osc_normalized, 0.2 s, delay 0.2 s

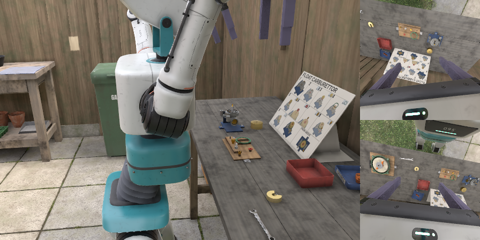R 360 -94 1341, 0 0 -100, 0 100 0, 128. L 367 408 1288, 35 -12 -93, -24 95 -21, 128. Base. Camera -5 -925 1437, 12 93 -35, 99 -14 -2

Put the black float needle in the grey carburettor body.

[0.000, 0.000, 0.000, 0.000, 0.000, 0.000, -1.00, -0.040, 0.131, -0.251, -0.094, 0.033, 0.080, -1.00, 0.000, 0.000, 0.000]
